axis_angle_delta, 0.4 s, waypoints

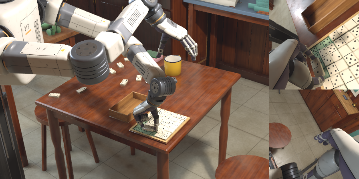R 625 17 375, 0 0 -100, 100 0 0, 96, tips 15 -12 123, 21 106 124, 4 106 125, -13 107 122, -28 104 102. L 515 60 43, 12 -6 -99, 89 -43 14, 30, tips 15 -15 124, 15 -75 125, 7 -45 63, -10 -43 56, -22 -42 50. Base. Camera 687 -1289 983, -14 86 -49, 99 13 -5

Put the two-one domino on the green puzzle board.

right position: 0.0 0.0 0.0
left position: 0.1 0.1 -1.4; gripper: 1.5; thumb: 0.1 -0.9 -0.1; index: 0.1 0.9 -0.2; middle: 0.0 0.0 0.0; ring: 0.0 0.1 0.0; little: 0.1 0.1 0.1
base: 0.0 0.0 0.0
